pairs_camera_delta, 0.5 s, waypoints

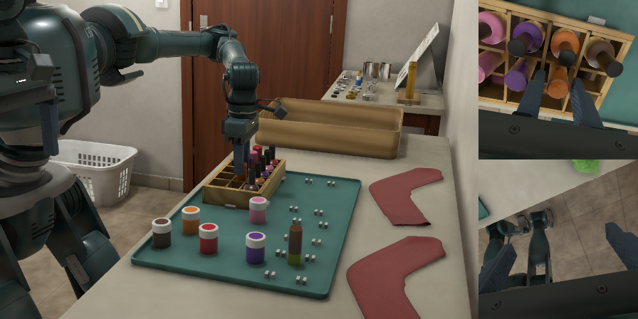R -293 -1 737, -2 94 33, -46 29 -84, 110. L 5 16 1279, -2 94 33, -30 31 -90, 31. Base. Camera 520, 2 -94 -33

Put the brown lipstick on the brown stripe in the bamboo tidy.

R: position x=+0 y=+0 z=+0 | L: position x=+0 y=-19 z=-8 grip=-1
